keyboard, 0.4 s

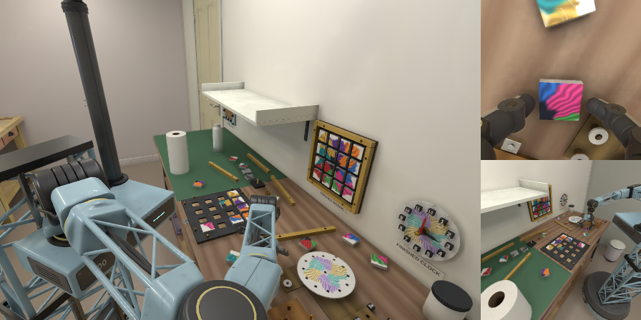R 78 735 644, 1 100 2, 68 -2 73, 61, tips 0 -43 176, 30 125 157, 0 41 178, -30 125 157. Base. Camera 1734, 0 42 91, 100 -1 0

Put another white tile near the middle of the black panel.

> f4 w1 x2 thumb 0 2 0 middle 0 -2 0
